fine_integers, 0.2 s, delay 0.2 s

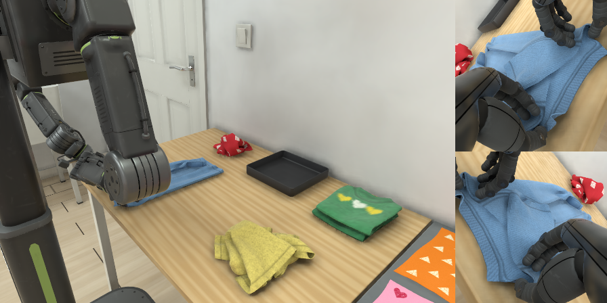R 150 -10 775, 8 4 -100, 93 36 9, 18, tips 14 28 102, 18 57 104, 3 60 105, -10 59 102, -24 60 92. L 152 113 775, 7 -4 -100, -86 51 -9, 16, tips 14 -29 102, 17 -55 104, 3 -60 105, -10 -58 102, -24 -60 92. Base. Camera -165 -818 1311, 60 68 -42, 75 -67 -1
14982,-980,77453,17427,25574,1134,1778,1355,2838,10225,1760,5746,10449,341,6006,10453,-1038,5874,10227,-2358,6026,9211,15220,11319,77474,-15335,26900,-1157,1589,1364,-2916,10194,1734,-5543,10434,312,-5987,10460,-1041,-5799,10216,-2361,-5997,9213,0,0,0

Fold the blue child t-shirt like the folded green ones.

15439,-829,77389,17428,25572,1127,0,1442,4158,9804,1764,4610,10230,341,5066,10298,-1038,5160,10229,-2311,5453,9213,15573,11129,77397,-15336,26899,-1148,10,1476,-4192,9817,1726,-4516,10218,311,-5105,10378,-1041,-5195,10218,-2297,-5275,9216,3,2,-2
